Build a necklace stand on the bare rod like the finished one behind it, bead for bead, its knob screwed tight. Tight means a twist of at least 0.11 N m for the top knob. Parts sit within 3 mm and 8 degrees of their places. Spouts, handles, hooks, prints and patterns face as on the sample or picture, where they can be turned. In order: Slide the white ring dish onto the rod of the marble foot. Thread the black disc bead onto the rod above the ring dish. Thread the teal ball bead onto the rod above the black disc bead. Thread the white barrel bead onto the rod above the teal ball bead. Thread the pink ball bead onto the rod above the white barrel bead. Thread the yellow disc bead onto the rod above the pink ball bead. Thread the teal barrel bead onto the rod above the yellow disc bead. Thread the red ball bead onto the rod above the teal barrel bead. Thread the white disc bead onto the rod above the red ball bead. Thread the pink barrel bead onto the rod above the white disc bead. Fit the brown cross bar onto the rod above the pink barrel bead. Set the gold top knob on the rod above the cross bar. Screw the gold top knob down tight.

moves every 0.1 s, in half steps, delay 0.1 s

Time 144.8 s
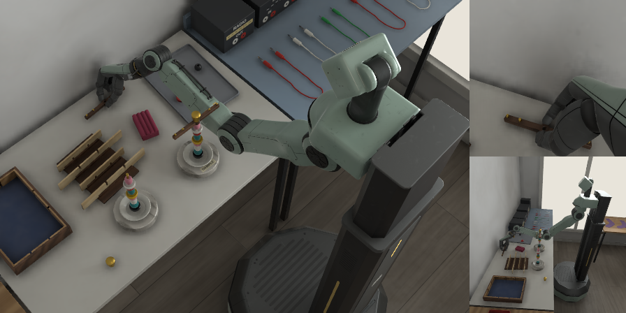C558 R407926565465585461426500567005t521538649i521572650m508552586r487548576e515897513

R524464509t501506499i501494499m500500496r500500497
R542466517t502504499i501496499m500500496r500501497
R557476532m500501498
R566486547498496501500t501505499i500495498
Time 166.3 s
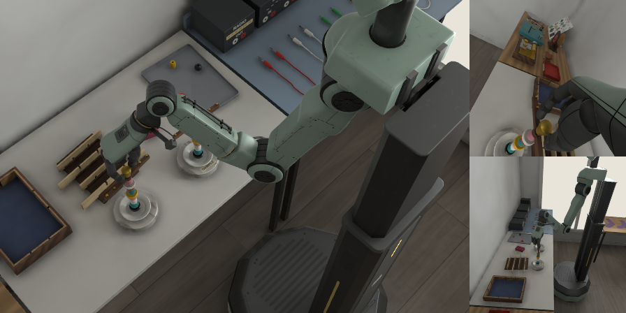C558 R440867464501600500407501463006t501539649i538573651m508553585r487550575e533862469

R501500502t508510499i494490498
Rt509506500
R500500500i496495498
Rt508504500i496495498
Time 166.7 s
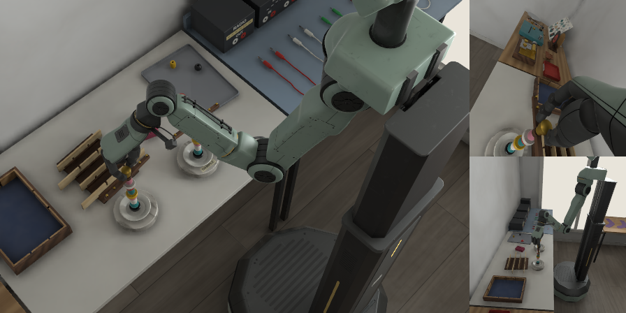C558 R440867465501600500407500463000t505544649i535569651m508553585r487550575e533862469

Rt509504499i495496498
Rt510504498i493496497
Rt511504498i493495497
Rt511505498i493494498
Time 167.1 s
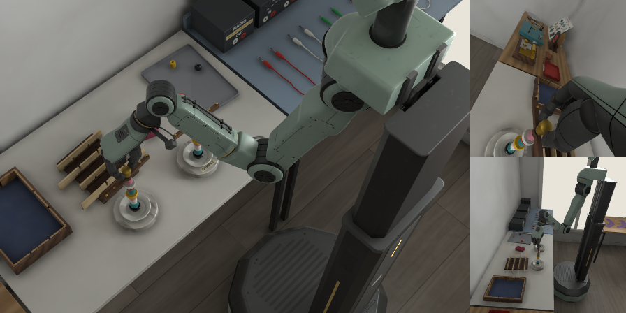C558 R440867465501600500407501463005t509539649i530573650m508553585r487550575e533862469

Rt511507498i495493498
Rt510508498i496492498
Rt505500500i497501500
Rt502497500i498503500
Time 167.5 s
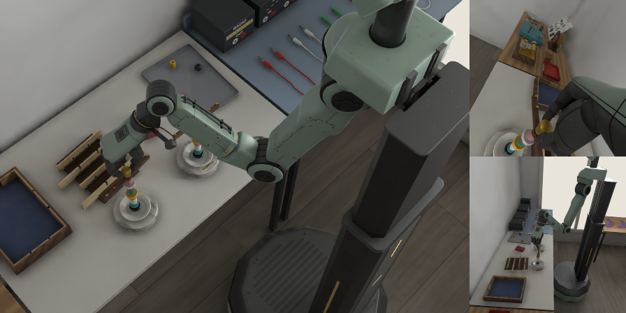C558 R439867465500600500407500463010t518536649i522576651m508553585r487550575e533862469

Rt501496500i500505500
Rt498497499i503503499
Rt491500500i508500500
Rt485505500i513495500
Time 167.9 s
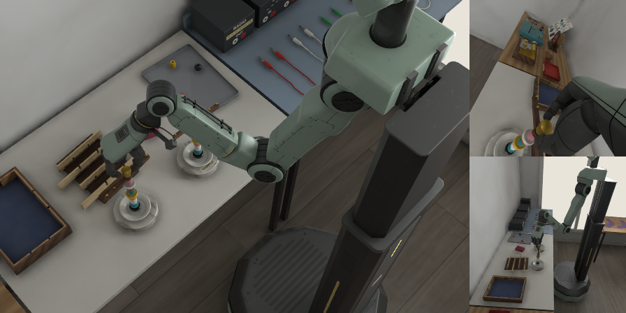C558 R440867465501600500407500463016t517532649i523580650m508553585r487550575e533862469

Rt485508500i514492500
Rt491509499i508492499
Rt500509499i501492499
Rt506510500i495491499
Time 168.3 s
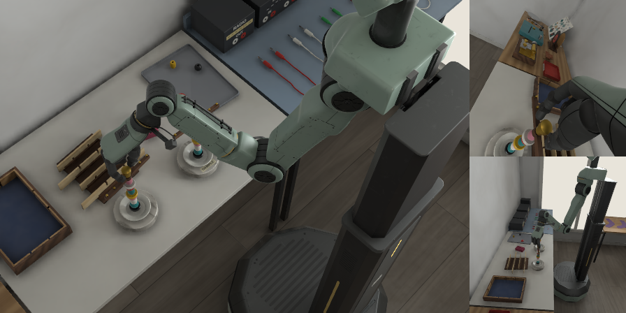C558 R440867465501600500407501463003t501541649i538572650m508553585r487550575e533862469

Rt508509499i494491498
Rt508505500i496494499
Rt509504500i496495498
Rt509503500i495495498
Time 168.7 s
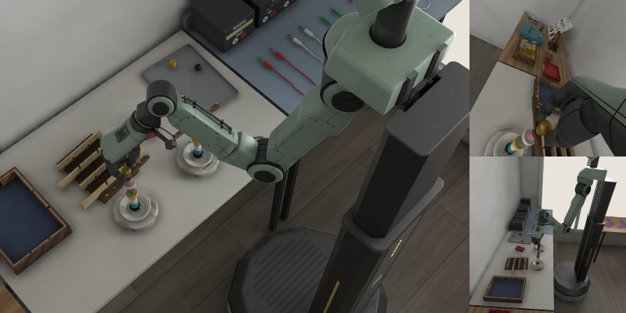C558 R440867464501600500407500463000t504543649i535569651m508553585r487550575e533862469

Rt510504499i494496498
Rt511504498i493495497
Rt511505498i493495497
Rt511507498i494494498
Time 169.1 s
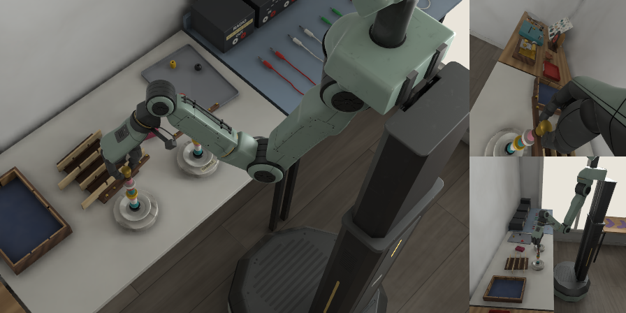C558 R440867465501600500407500463007t511538649i528574651m508553585r487550575e533862469

Rt510508498i496493498
Ri497492498
Rt503498500i498502500
Rt501495500i499505500
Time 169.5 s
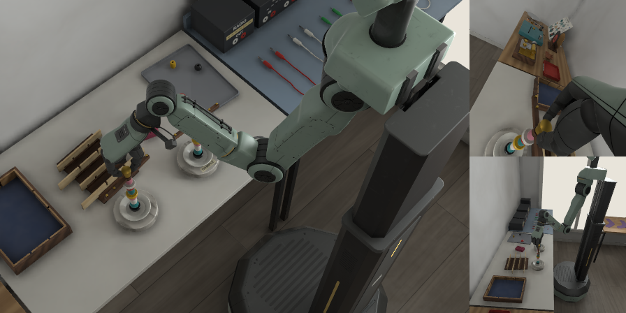C558 R440867465500600500407500463010t518536649i521576651m508553585r487550575e533862469

Ri501504500
Rt494498500i506502500
Rt487503500i512497500
Rt484508500i515493500
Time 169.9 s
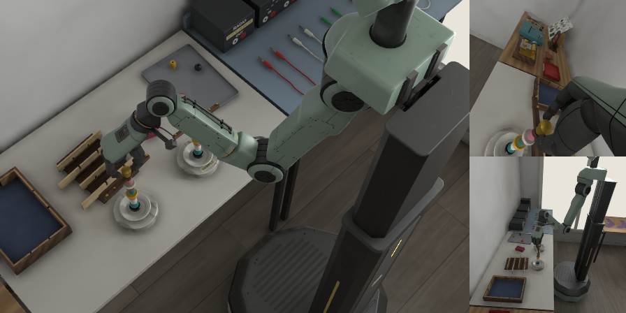C558 R440867465501600500407500463016t515532649i525580651m508553585r487550575e533862469

Rt489509499i511492499
Rt497509499i504492499
Rt504509499i497491498
Rt507509499i494491498
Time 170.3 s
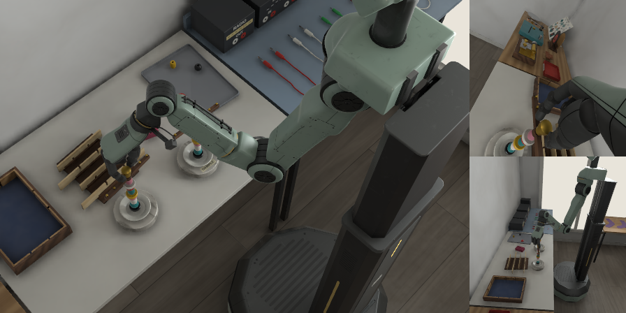C558 R440867465501600500407501463001t502542649i538570650m508553585r487550575e533862469

Rt508505500i495494499
Ri496495499
Rt509504499i496495498
Rt509504499i495496498
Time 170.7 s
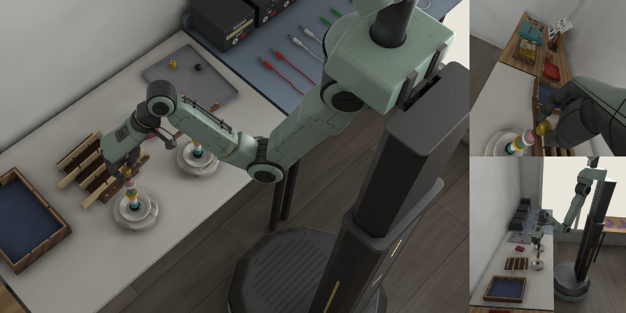C558 R440867464500600500407500463000t505542649i534570651m508553585r487550575e533862469

Rt510504499i494496498
Rt511505498i493495497
Rt511506498i493494498
Rt511507498i494493498
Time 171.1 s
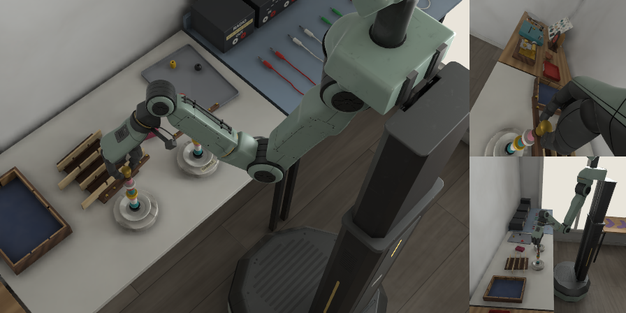C558 R440867465501600500407500463008t512537649i527574651m508553585r487550575e533862469

Rt509509498
Rt504500500i498501500
Rt501497499i499504499
Rt501496499i500505499
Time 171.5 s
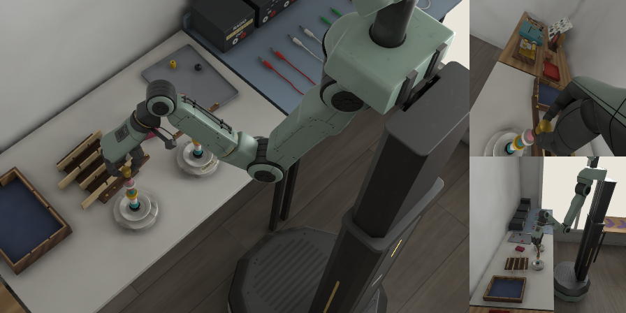C558 R440867465500600500407500463012t519535649i521578651m508553585r487550575e533862469

Rt497497500i504503500
Rt490500500i510499500
Rt485505500i514494500
Rt486509500i513492500
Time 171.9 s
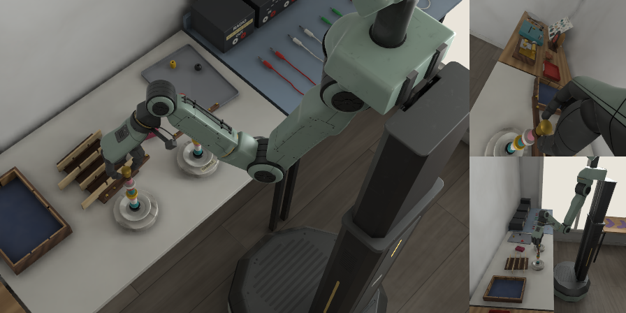C558 R440867465501600500407500463013t509534649i532578650m508553585r487550575e533862469

Rt493509500i506492500
Rt501509500i499492499
Rt507510499i495490498
Rt508509499i495491498
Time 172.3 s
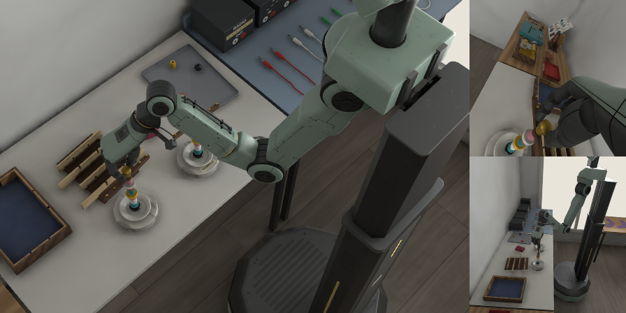C558 R440867465501600500407501463000t503543649i537569650m508553585r487550575e533862469

Rt507504500i496495499
Rt507503500i495496498
Rt509503499i495496498
Rt510503499i494496498
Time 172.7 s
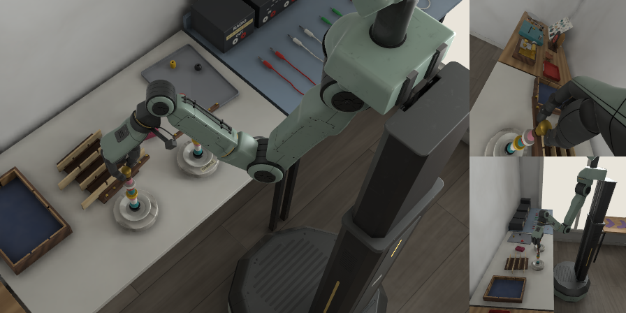C558 R440867465501600500407500463000t506543649i533571651m508553585r487550575e533862469

Rt511504498i494495497
Rt511505498i493494497
Rt511507498i494493498
Ri495493498
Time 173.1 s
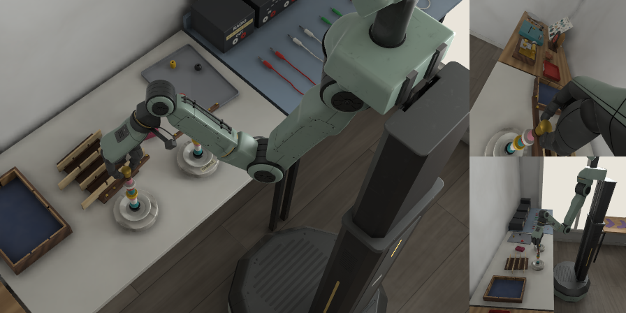C558 R440867465501600500407500463009t515537649i524575651m508553585r487550575e533862469

Rt508509498
Rt503498500i498502500
Rt502495500i500505500
Rt499496500i502504500
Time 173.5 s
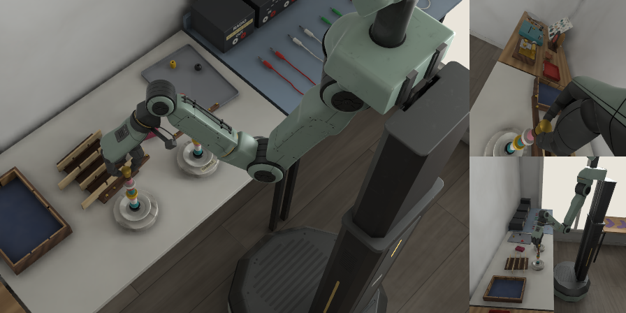C558 R440867465501600500407500463012t519535649i521577651m508553585r487550575e533862469

Rt493499500i508501500
R500500500t486504500i513496500
Rt484508499i514493499
Rt490509499i509492499
